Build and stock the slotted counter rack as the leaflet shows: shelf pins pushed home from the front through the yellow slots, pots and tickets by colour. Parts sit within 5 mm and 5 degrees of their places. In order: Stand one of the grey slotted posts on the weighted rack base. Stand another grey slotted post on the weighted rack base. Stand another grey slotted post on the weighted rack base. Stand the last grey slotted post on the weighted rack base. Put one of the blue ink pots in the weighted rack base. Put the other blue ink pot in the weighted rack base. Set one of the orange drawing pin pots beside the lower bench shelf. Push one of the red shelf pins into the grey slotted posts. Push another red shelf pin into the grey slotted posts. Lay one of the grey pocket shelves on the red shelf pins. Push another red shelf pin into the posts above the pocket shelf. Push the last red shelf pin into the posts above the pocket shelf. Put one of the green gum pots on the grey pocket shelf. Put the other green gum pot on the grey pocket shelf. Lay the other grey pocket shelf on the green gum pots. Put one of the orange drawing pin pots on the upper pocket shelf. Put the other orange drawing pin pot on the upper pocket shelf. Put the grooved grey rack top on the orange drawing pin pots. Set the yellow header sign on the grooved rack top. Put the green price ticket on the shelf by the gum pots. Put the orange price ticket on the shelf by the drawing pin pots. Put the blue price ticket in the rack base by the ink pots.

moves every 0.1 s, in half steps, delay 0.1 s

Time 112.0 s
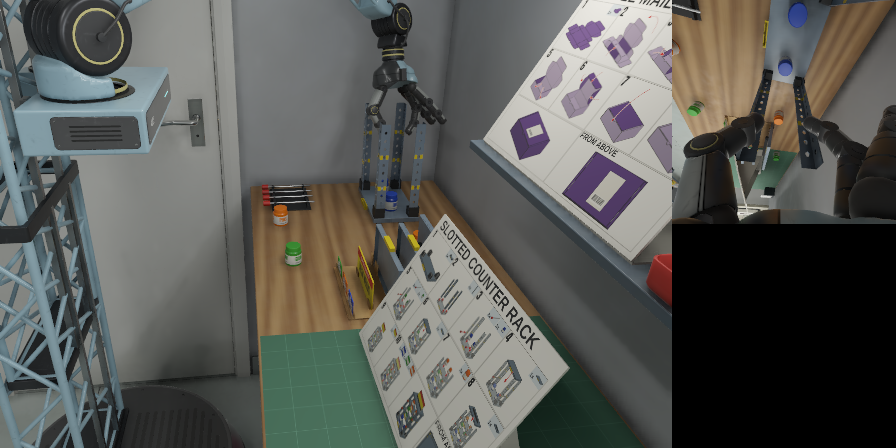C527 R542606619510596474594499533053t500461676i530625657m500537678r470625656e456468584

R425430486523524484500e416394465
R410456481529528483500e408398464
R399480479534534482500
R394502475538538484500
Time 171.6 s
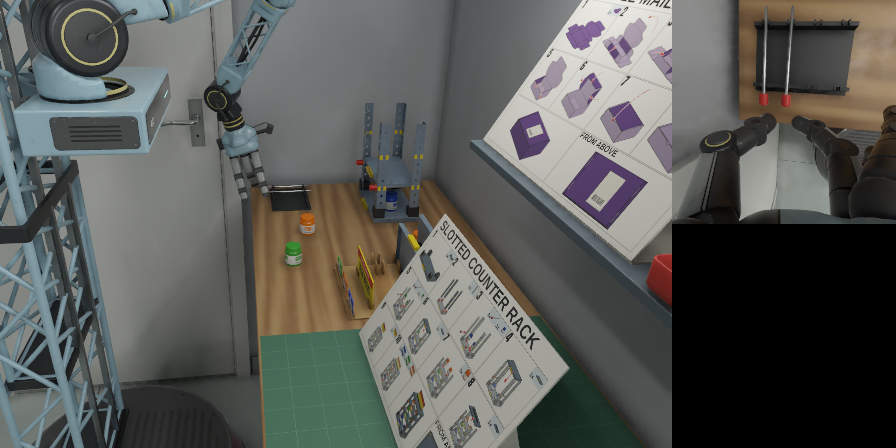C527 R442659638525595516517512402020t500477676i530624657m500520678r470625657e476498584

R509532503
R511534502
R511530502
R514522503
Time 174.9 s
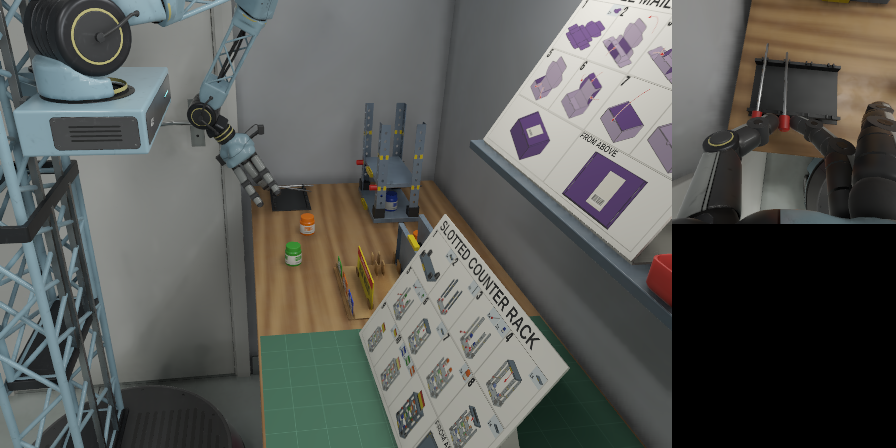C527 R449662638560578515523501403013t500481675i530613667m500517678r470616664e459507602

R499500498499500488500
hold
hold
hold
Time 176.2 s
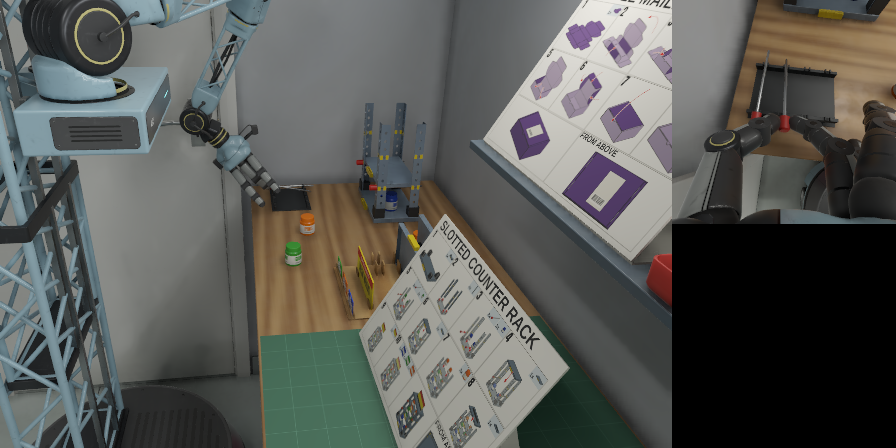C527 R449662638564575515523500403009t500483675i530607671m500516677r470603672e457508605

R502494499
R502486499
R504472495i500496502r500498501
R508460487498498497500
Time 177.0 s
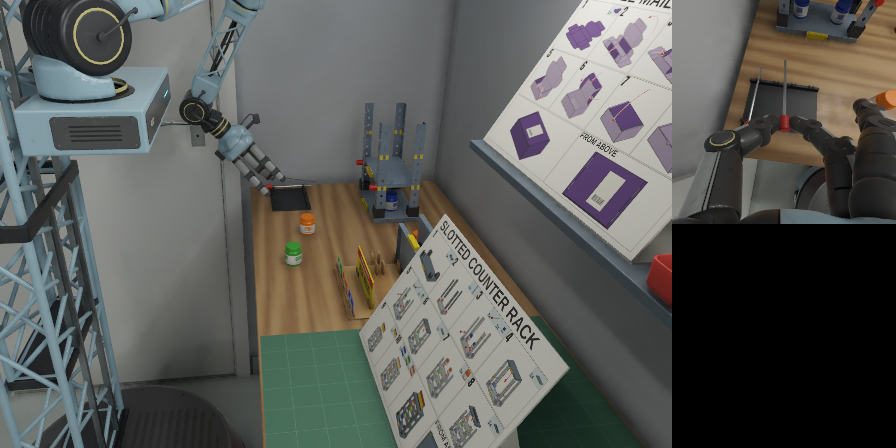C527 R455649630568572513525494403009t500483675i530598675m500516677r470595676e458495599

R571446406482496481500
R572448403481500479500
R574448402482502481500
R573448405482504481500
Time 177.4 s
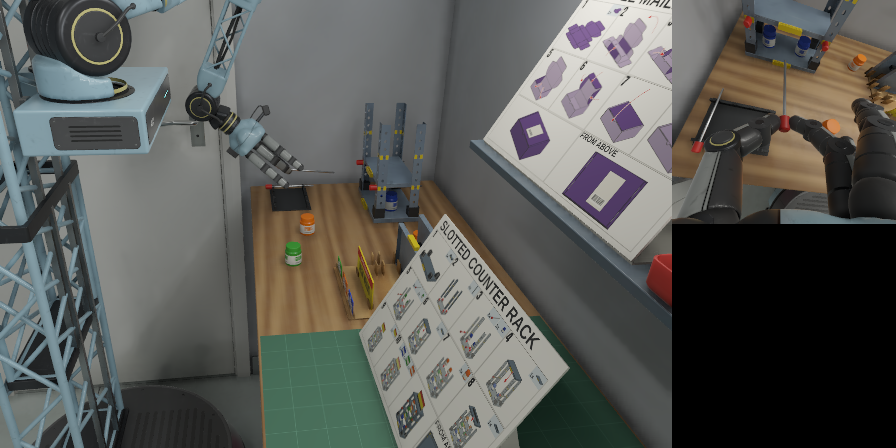C527 R470638611577563507525479406009t500483675i530597676m500516677r470595676e460486593

R576448410483506482500
R576454420486506483500
R567466442488504486500
R556478465492504491500
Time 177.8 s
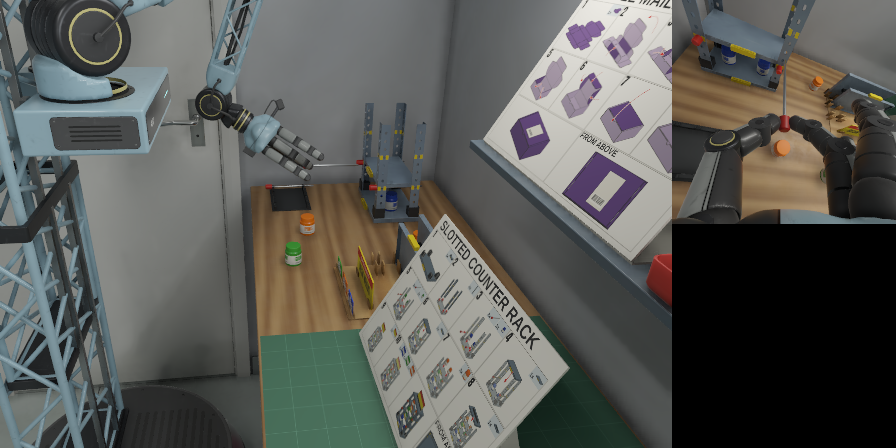C527 R483629595583556499521468407009t500483675i530597676m500516677r470595676e462480588

R538488484
R522496497
R510500500
hold
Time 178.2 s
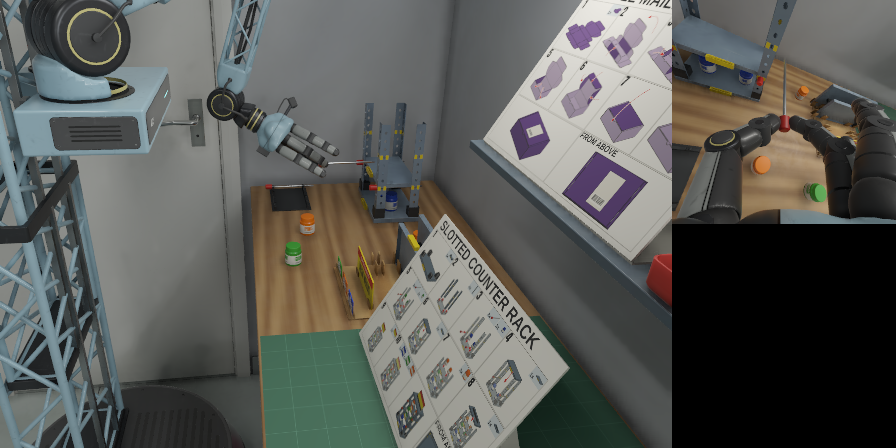C527 R492626591585553496518464408009t500483675i530597676m500516677r470595676e464478584

hold
hold
R502500506501500497500
R502500513
R500500524501502497500
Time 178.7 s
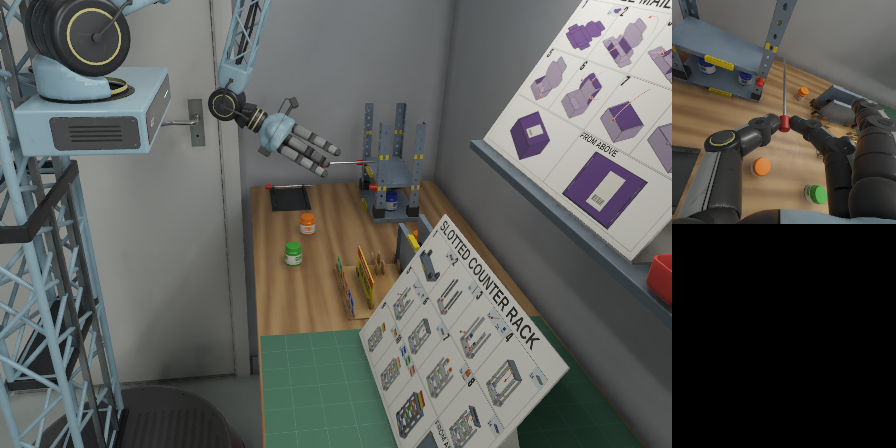C527 R493626592585552496518464408009t500483675i530597676m500516677r470595676e463479585

R501498533501504497500
R500498536
R502498532501502497500
R505500521
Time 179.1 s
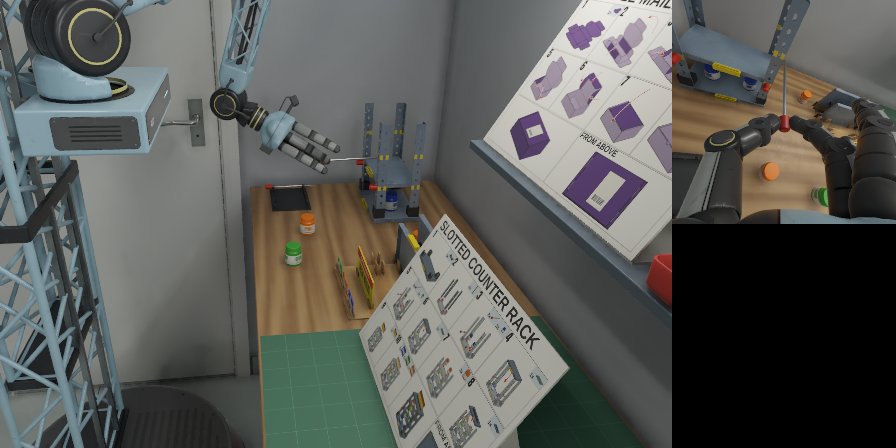C527 R493626598586551494515464408009t500483675i530597676m500516677r470595676e461479588

R511500512
R515500504
R518498502
R516498502
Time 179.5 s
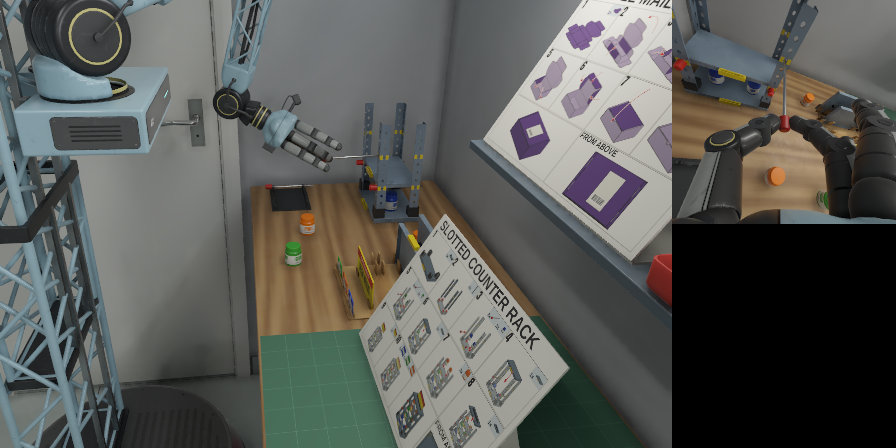C527 R495626600586550494515464408009t500483675i530597676m500516677r470595676e462480587

R511500502
hold
hold
hold
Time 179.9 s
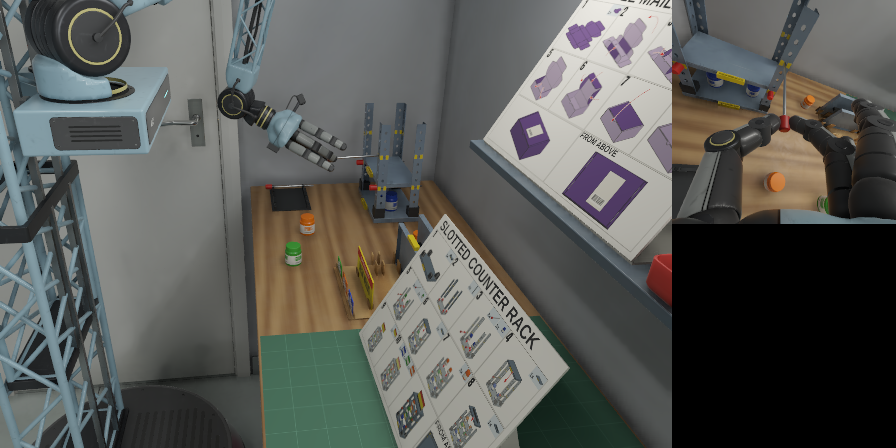C527 R497626601586550494515464408009t500483675i530597676m500516677r470595676e462479587

R507498500
R519498504
R538498506
R552500508
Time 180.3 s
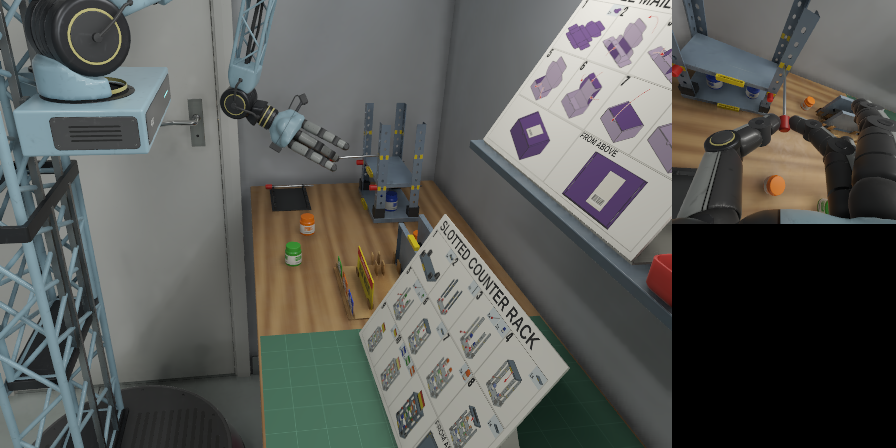C527 R501626601586550494515464408009t500483675i530597676m500516677r470595676e464479585

R564498510501500502500
R567498510
R566496511
R559498508498500501500
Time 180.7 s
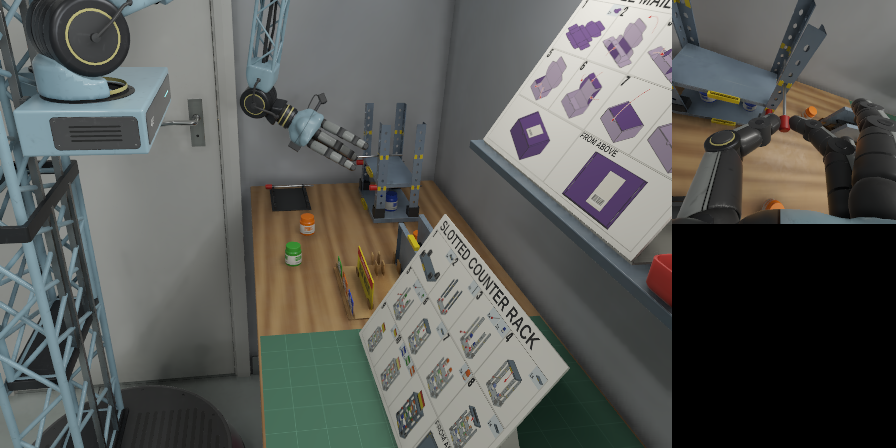C527 R512626603586551494515464408009t500483675i530597676m500516677r470595676e467478582

R543500507
R529498504
R513500501
hold
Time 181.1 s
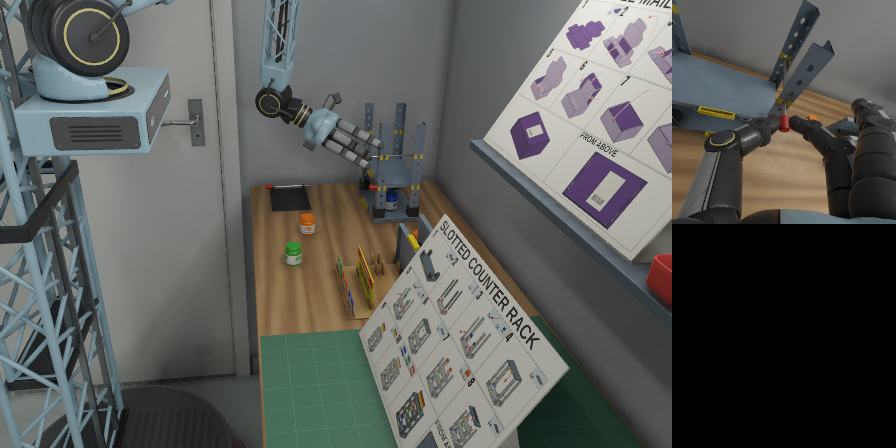C527 R521626605586551494515464408009t500483675i530597676m500516677r470595676e469478579

hold
hold
R501498502
R504498502
R508498502500502500500
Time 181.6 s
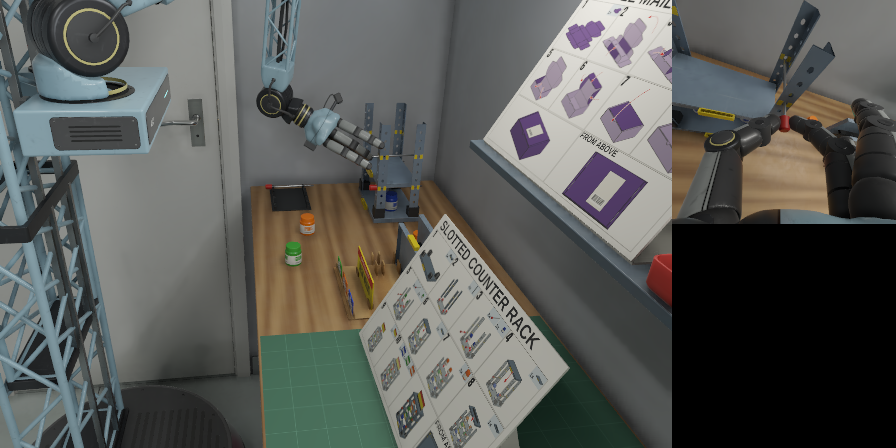C527 R521626605586551494515464408009t500483675i530597676m500516677r470595676e469478579

R513500501
R517500503
R518500502
R516500502
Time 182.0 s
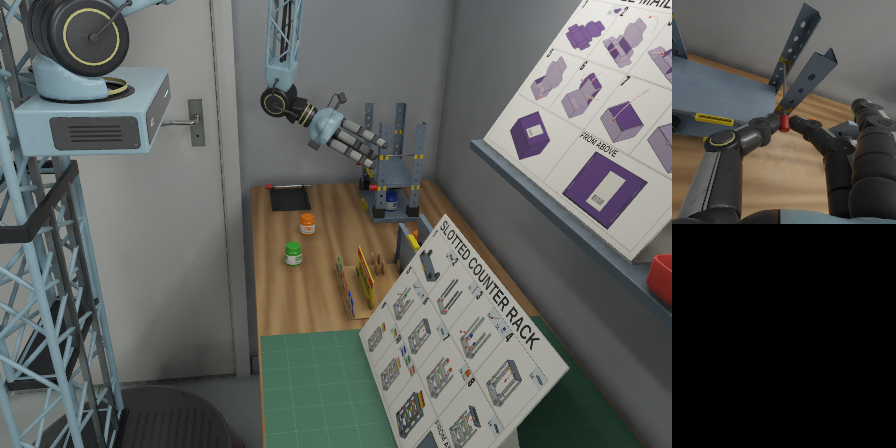C527 R524626606586551493514464408009t500483675i530597676m500516677r470595676e470479578

R510500500
hold
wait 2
Rt500510496m500482493
Rt500500501m500499500
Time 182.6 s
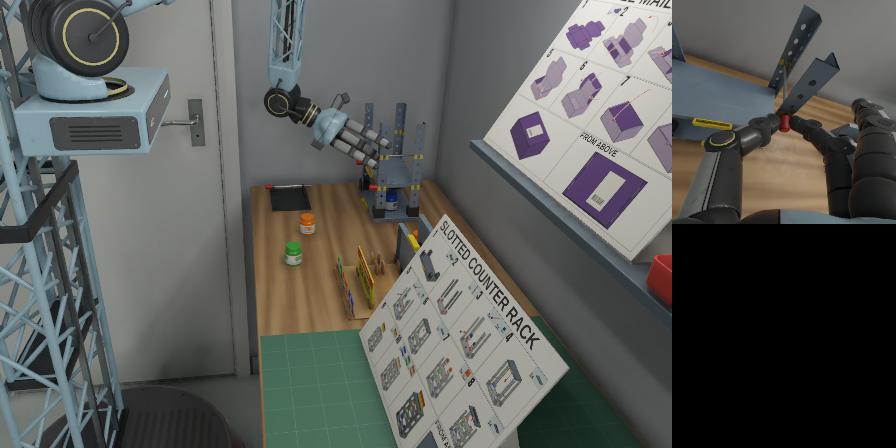C527 R526626606586551493514464408009t500483675i530597676m500516677r470595676e471479578

Rt500499500m500501500
hold
Rt500499499m500500499
hold
Rt500498499m500501499
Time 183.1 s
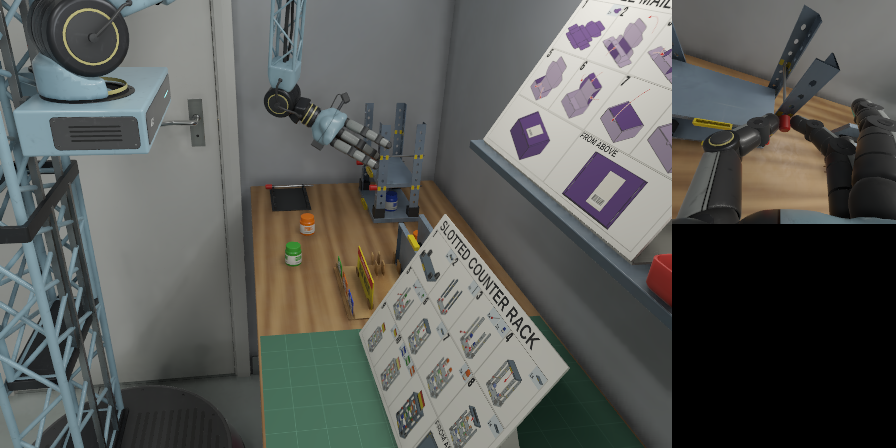C527 R526626606586551493514464408014t500481675i530597676m500518678r470595676e471479578

hold
R497500499t500498500m500501500
R489500498i500508496r500508496
R479500497t500499501i500516491m500501501r500517491
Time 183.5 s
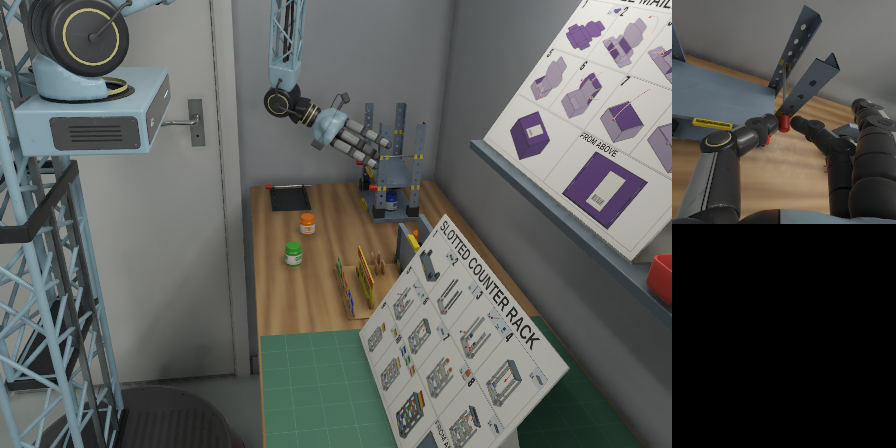C527 R525626606586551493514464408016t500480675i530597676m500519677r470595676e471479578

R469500497t500499501i500520487r500519489
R468504502t500499501i500517488r500516489
R473508511i500511491r500512491
R485512517t500499500i500507494r500509492
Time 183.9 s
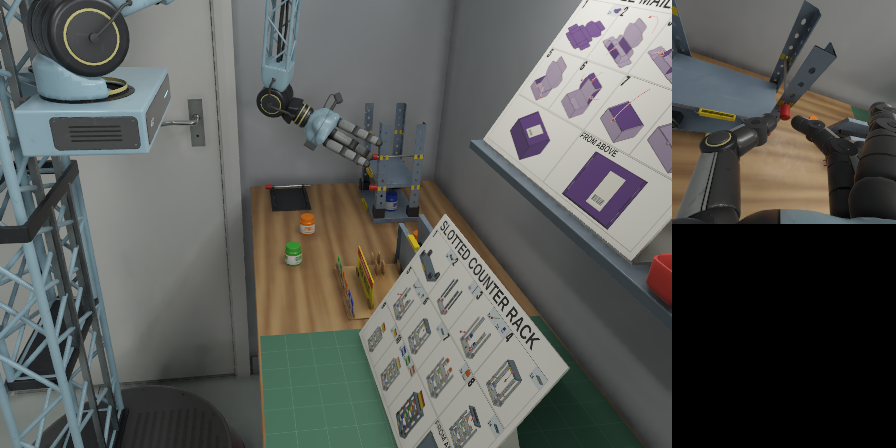C527 R519626606586551493514464408019t500478676i530619662m500520678r470616664e469479581

R497512521i500504497r500506495
R506508515
R508504509r500504496
R507500503r500502498
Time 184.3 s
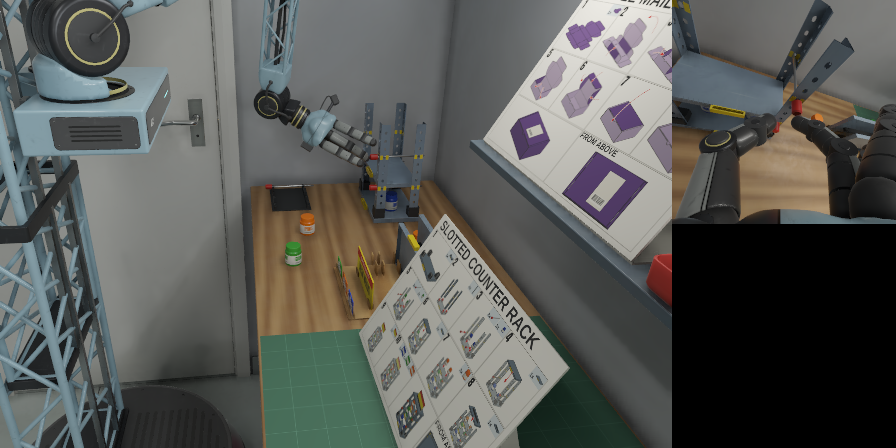C527 R519628609586551493514464408020t500477676i530623659m500520678r470622659e469481582

R504500499r500502498
Rm500501500
hold
hold
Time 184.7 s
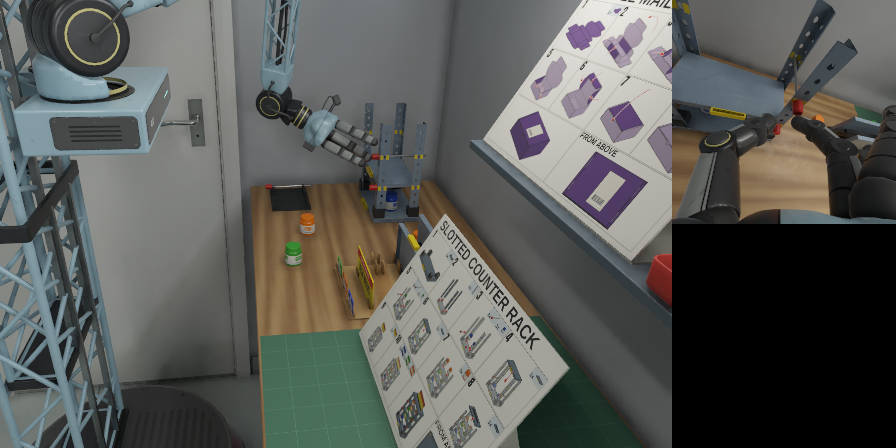C527 R520628610586551493514464408020t500477676i530624657m500520678r470622659e469482582

R492500498r500503497
R482500498
R461504503505498504500
R441510509511496509500
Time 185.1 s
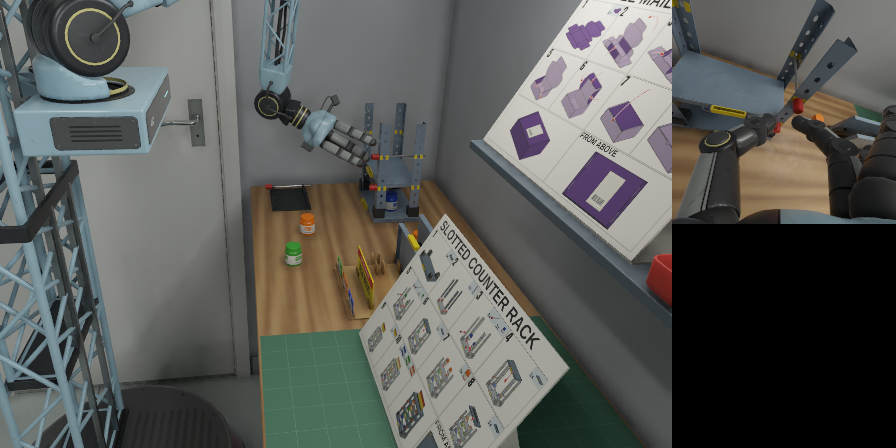C527 R517628609586551493514464408020t500477676i530624657m500521678r470622659e468481583

R420520521519494521500
R403532535526492531500
R393540546530490540500
R389544551530492547500
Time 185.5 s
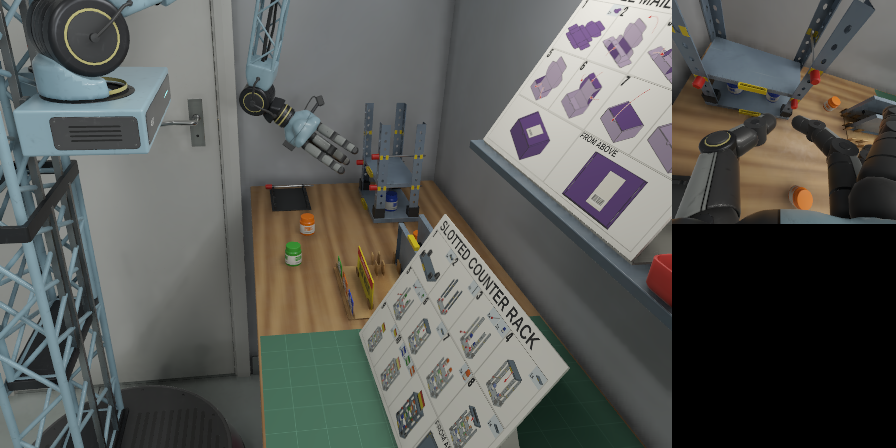C527 R503632614579562503521478405020t500477676i530624657m500521678r470622659e468479581

R392544554526494550500
R394542555521498549500
R394544557514500549500
R390546562509502549500
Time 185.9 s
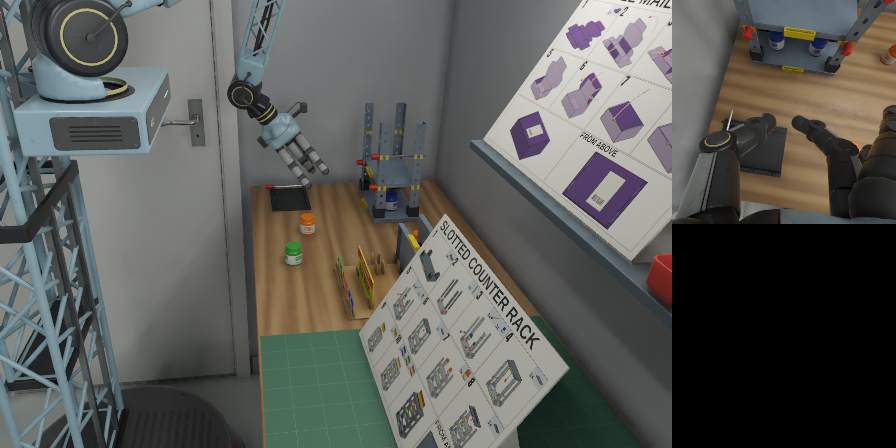C527 R480642625555581518527503404020t500477676i530624657m500521678r470622659e474480576

R387548562501504548500
R388548564493504543500
R395544562489504537500
R406538554489504529500
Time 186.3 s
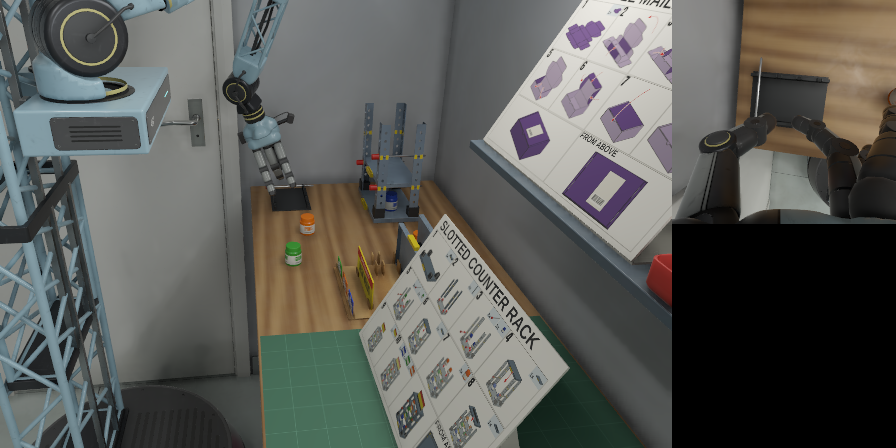C527 R454653638526595517521511403020t500477676i530624657m500521678r470622659e473488582

R434528538490502521500
R458518524493500514500
R482508512496500508500
hold
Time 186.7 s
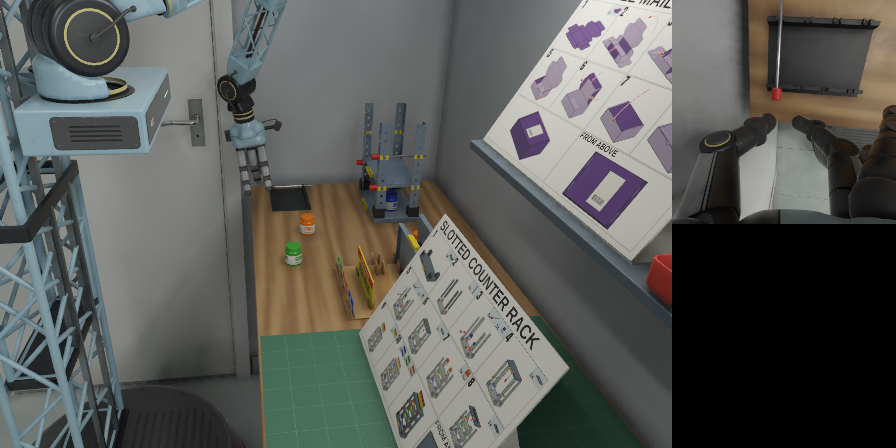C527 R441658645513599510518507402020t500477676i530624657m500521678r470622659e471493587

R500500500
hold
hold
R501506502502500496500
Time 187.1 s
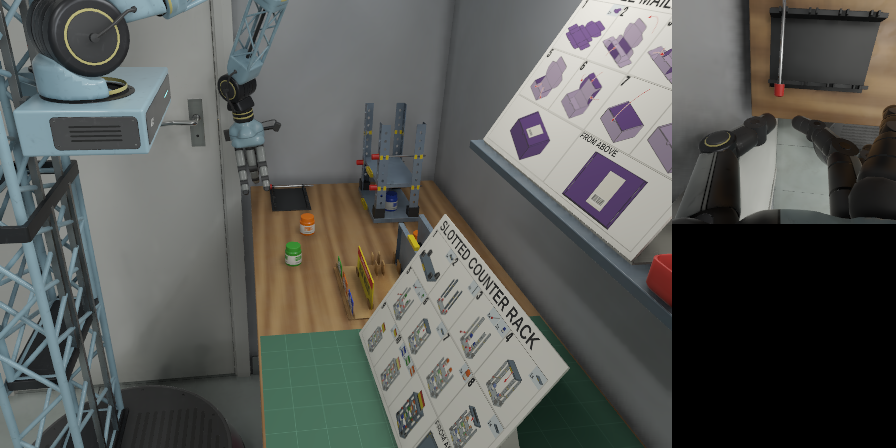C527 R441658645513599509518507402020t500477676i530624657m500521678r470622659e471493587

R502514503505500489500
R504526507507502478500
R506532513510504472500
R509536513511504471500
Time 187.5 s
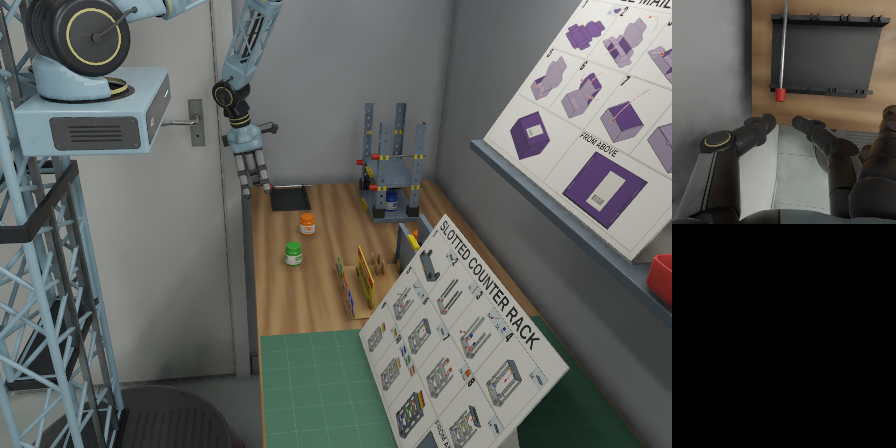C527 R442663647525596513518509402020t500477676i530624657m500521678r470622659e466497593

R512532514511502473500
R516524509508502480500
R517514508
R519506504501500494500
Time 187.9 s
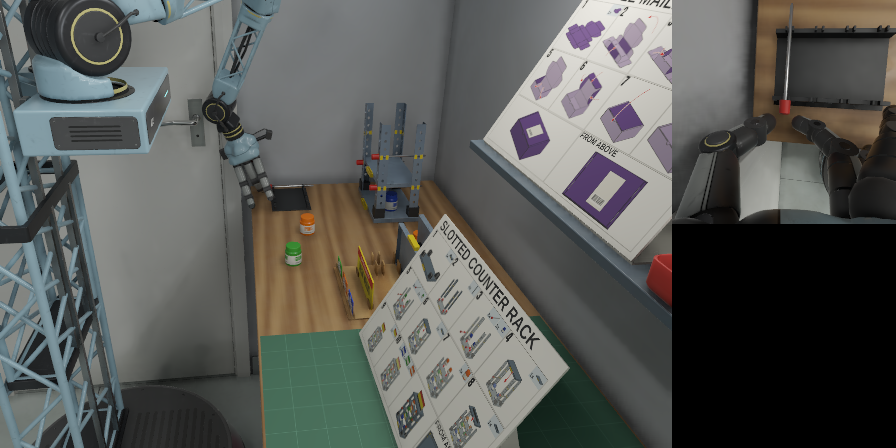C527 R445668649537591518517512402020t500477676i530624657m500521678r470622659e462504599

R518504502501500497500
R514502503r500503497
R511500502
Rr500503497
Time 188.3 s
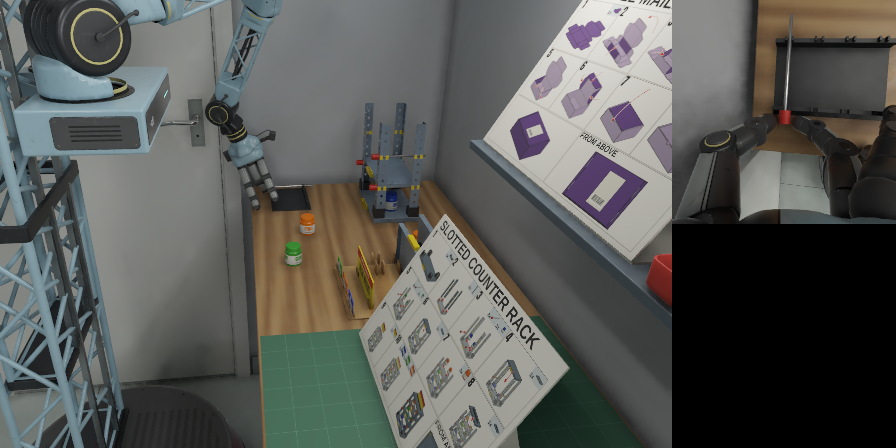C527 R448669650538591518518511402020t500477676i530624657m500521678r470622659e463504599

hold
Rt500501500m500498500
Rt500504500m500495500r500503498
Rm500495500
Rt500504500m500495500
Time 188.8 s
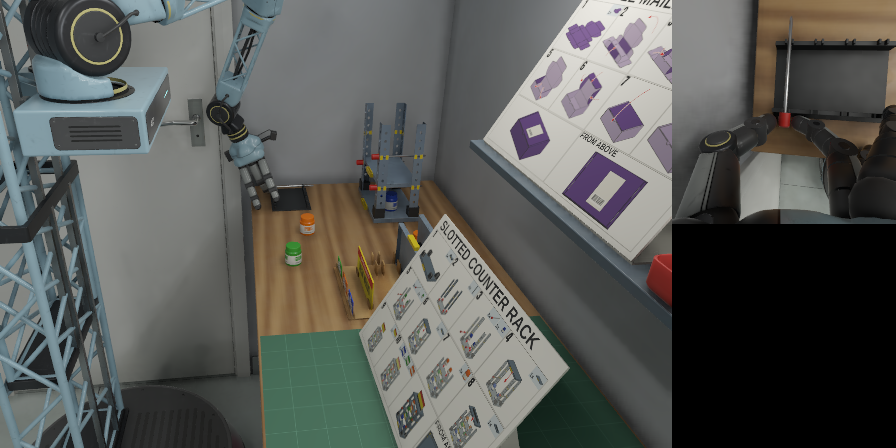C527 R448668650539591518518512402016t500479676i530624657m500518678r470623658e463504599

Rt500504501m500500499
Rt500501500m500497499
Ri500497503m500496498r500496503
Rt500501499i500494505m500494499r500494505
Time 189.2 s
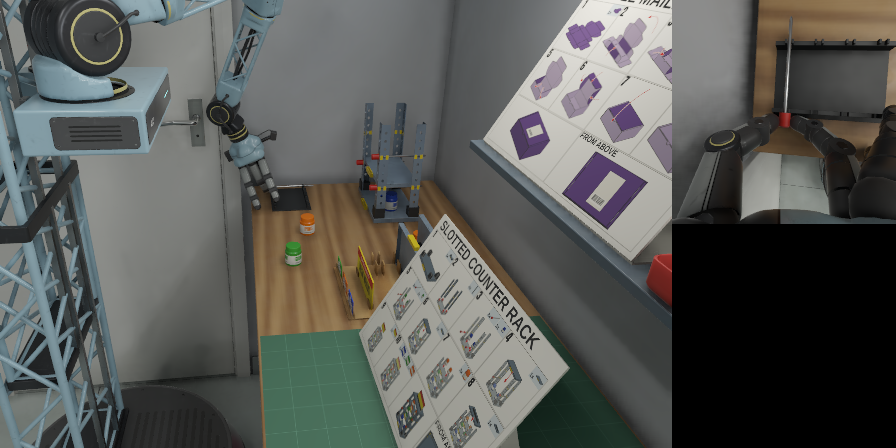C527 R448668650539591518518512402013t500481676i530624657m500517678r470624657e463504599

Rm500495499
Rt500502499r500496504
Ri500497502r500495504
hold
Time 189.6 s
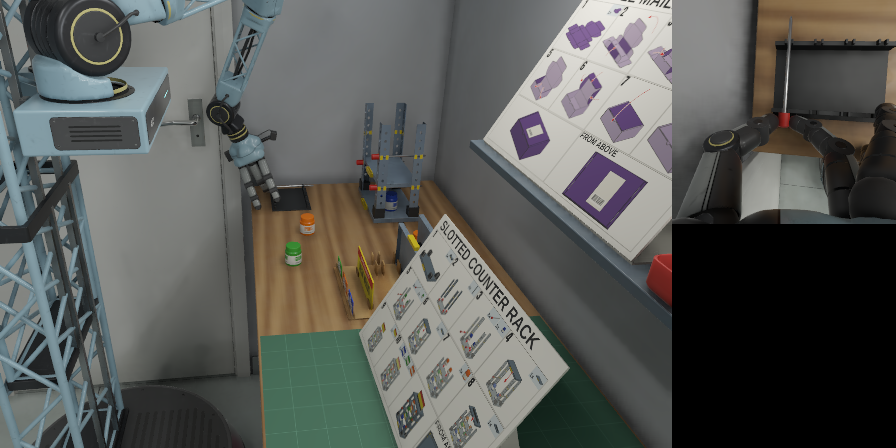C527 R448668650539591518518511402013t500481676i530618662m500516678r470621660e463504599

R500496500
R500490500
R502482499501500497500i500499501r500496503
R503474498499500496500
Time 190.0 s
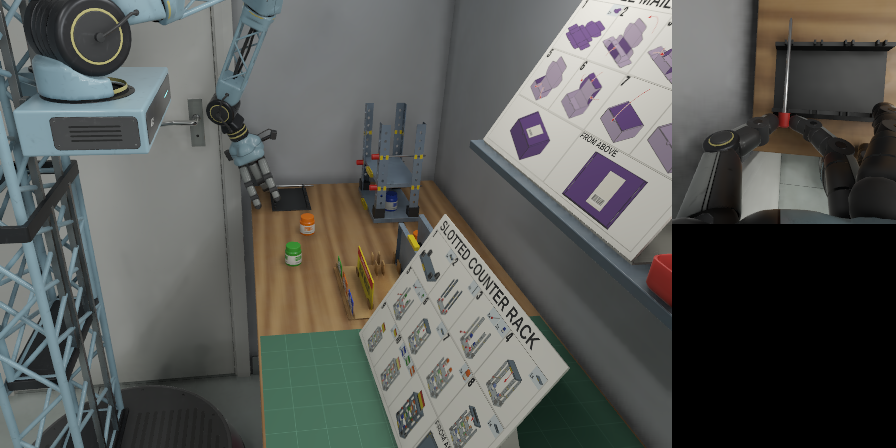C527 R448667650539591518518511402012t500481676i530616664m500516678r470617663e463502598

R506466494496496491500
R509464492493490486500
R508468490490486482500
R506476491492486484500
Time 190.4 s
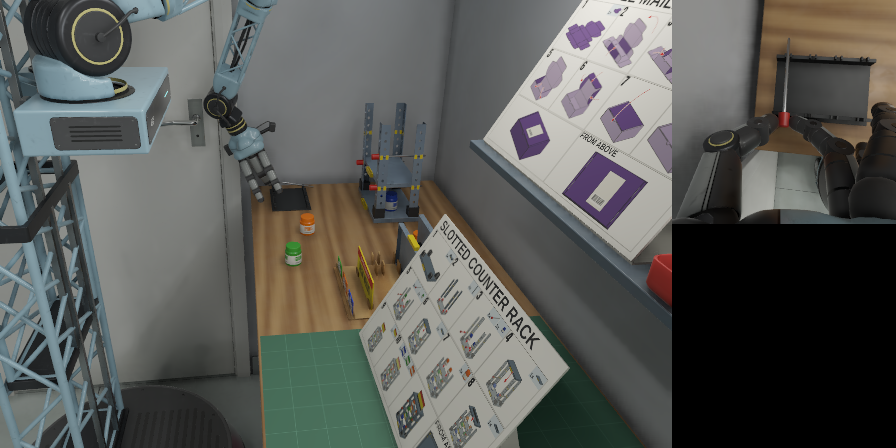C527 R450661649543588517521508403012t500481676i530615664m500516678r470615664e460498599

R504486492494490487500
R502492496496494491500
R501496497497498495500
hold
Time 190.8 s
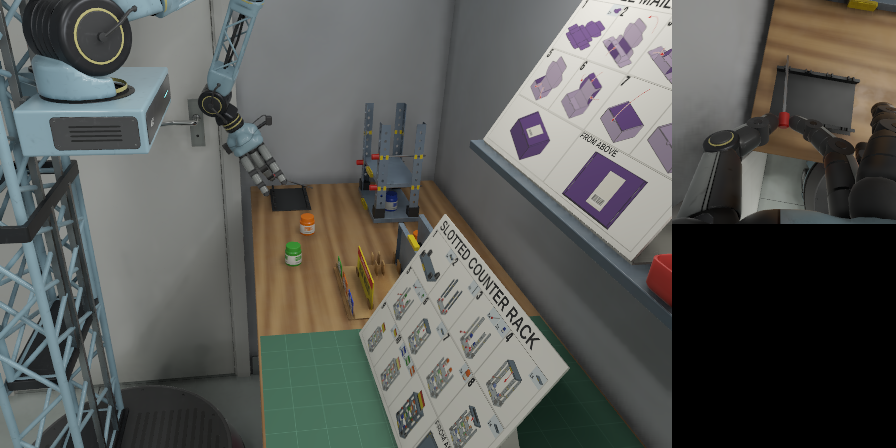C527 R451658647550585516530501404012t500481676i530615664m500516678r470615664e455495601

R500500500499500498500
hold
hold
Rt500504498i500501500m500494498r500501500
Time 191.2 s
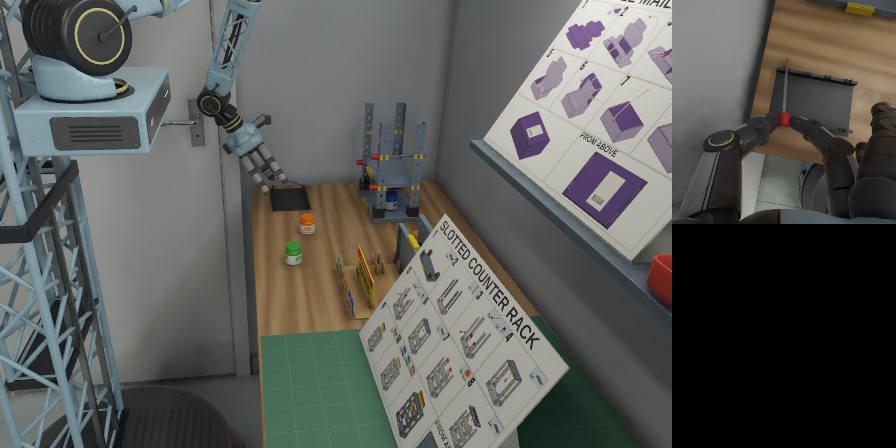C527 R451658647551584516530500404012t500481676i530615664m500516678r470615664e454495602

Rt500511496i500498501m500484494r500498501
Rt500518492i500496503m500472487r500494504
Rt500522490i500494504m500467483r500493505
Ri500492505r500492505
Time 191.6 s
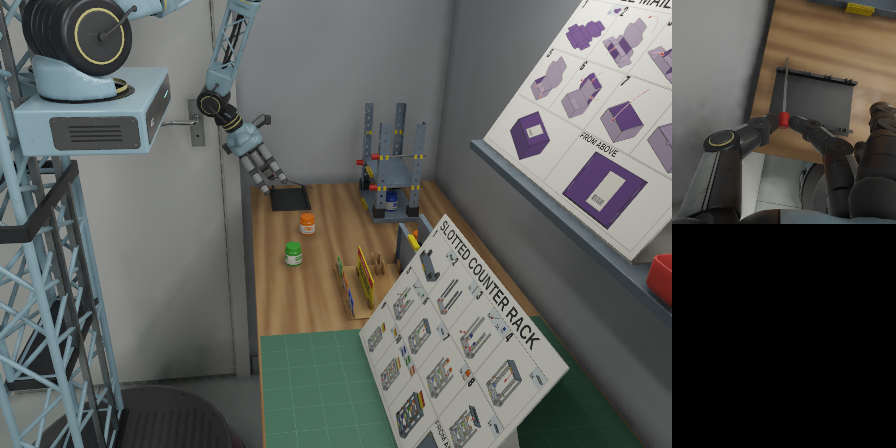C527 R451658647551584516530500404010t500482675i530614666m500515678r470613666e454495602

Rt500522490i500492505m500467483r500492505
Ri500492505r500492505
Ri500492505r500492504
R500498500
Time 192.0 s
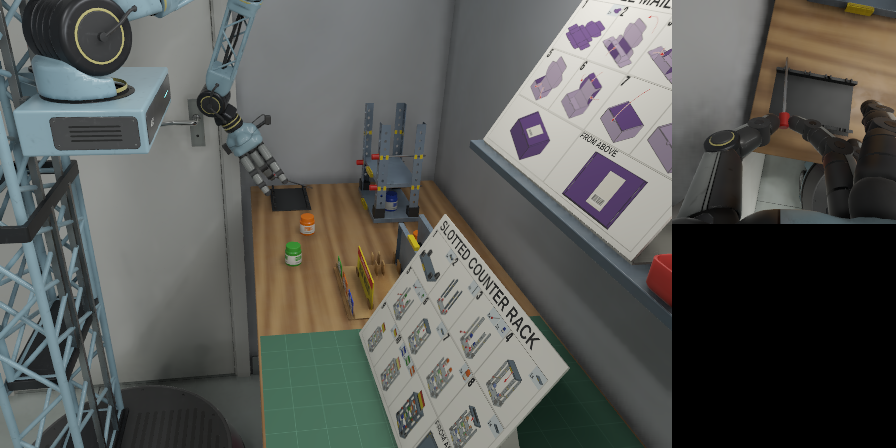C527 R451658647551585515529500404009t500483675i530605672m500515678r470604672e454495602

R500492500
R500484500i500499500r500496502
R503472498503500498500
R509458499507502496500i500499500
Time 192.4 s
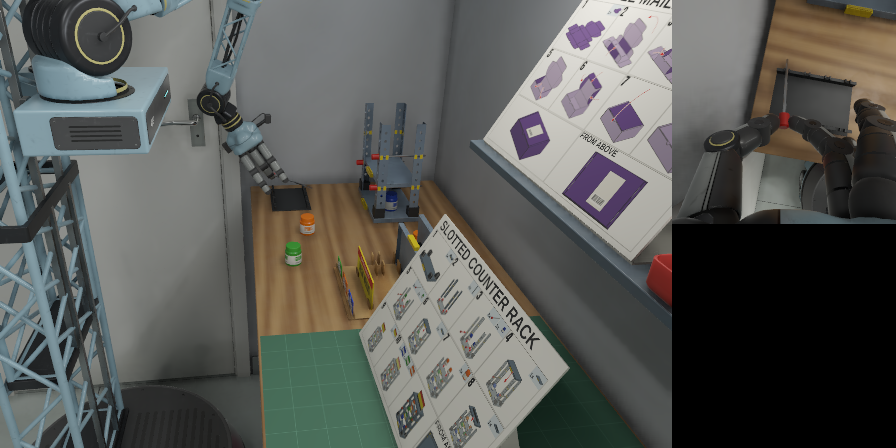C527 R451656647551585515530500404009t500483675i530599675m500515678r470597675e454494601

R524442500515506490500i500497501
R540430502523512484500
R558424504535516476500
R571422505544518472500
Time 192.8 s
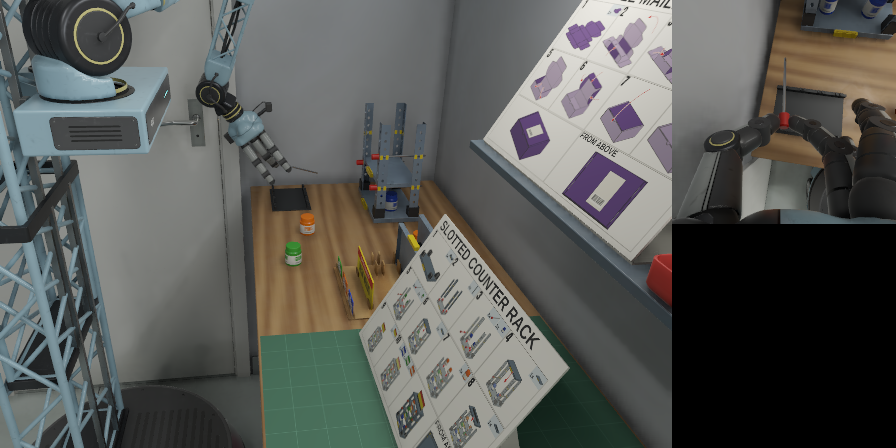C527 R457643648559578523524510404009t500483675i530596676m500515678r470595676e454485597

R579426507546518471500i500498501m500467482
R578436508543516474500
R568454507533510480500
R558470507523506484500
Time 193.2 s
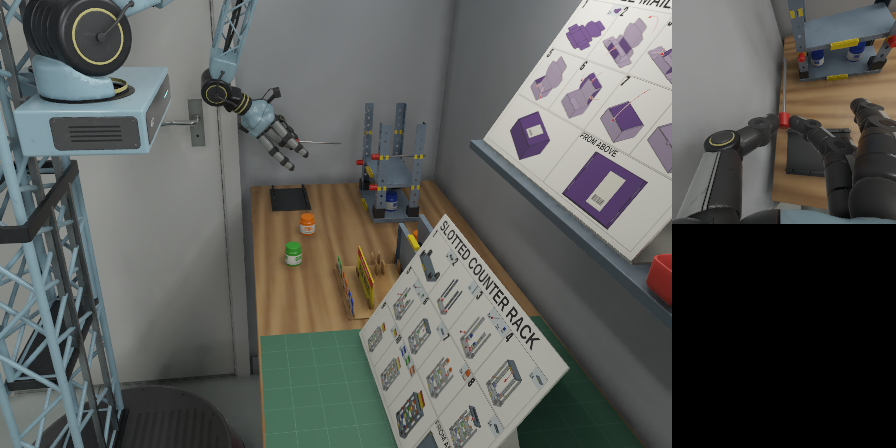C527 R473629650574557535517534408009t500483675i530595676m500515678r470595676e457483593

R541484504513504491500
R524494503
R510498500
R504500499
